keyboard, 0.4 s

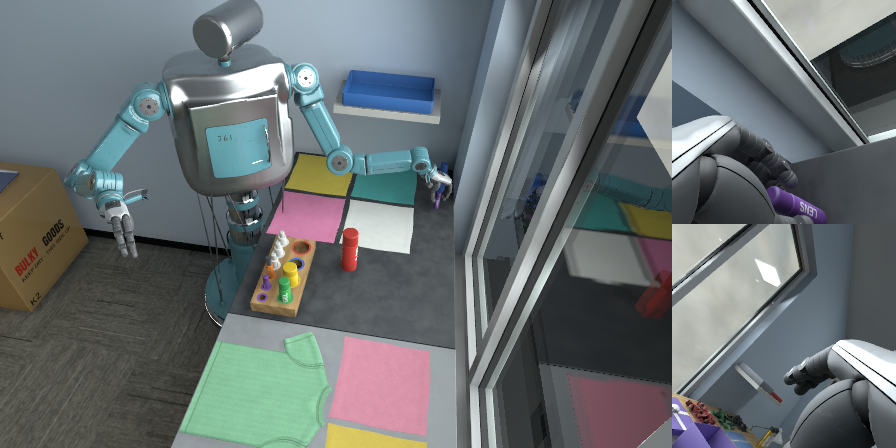R -465 810 770, 33 67 -67, 30 -74 -60, 96, tips 15 -12 123, 21 106 124, 4 106 125. L 416 1141 1390, 0 100 0, -93 0 -36, 26, tips 15 -27 124, 21 -68 125, 4 -67 125. Base. Camera 1193, 1 68 73, 100 -2 0

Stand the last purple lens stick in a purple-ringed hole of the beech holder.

L> x11 thumb 0 -5 0 index 0 5 0 middle 0 6 0
